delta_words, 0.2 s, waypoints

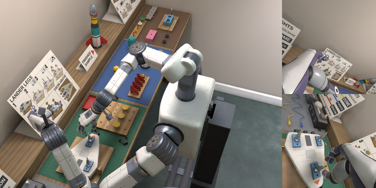R -252 1371 1040, -3 100 2, -89 -2 -45, 26, tips 15 26 124, 24 67 125, 6 67 125, -10 40 66, -22 39 59. L -369 1005 882, 13 26 96, 96 -26 -6, 96, tips 15 12 123, 21 -106 124, 4 -106 125, -13 -107 122, -28 -104 102. Camera 2364, 1 72 69, 100 -1 0

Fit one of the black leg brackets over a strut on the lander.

R up 5 tipaway 0 close 1t500500500i500500500m500500500r500500500l501500499 L right 0
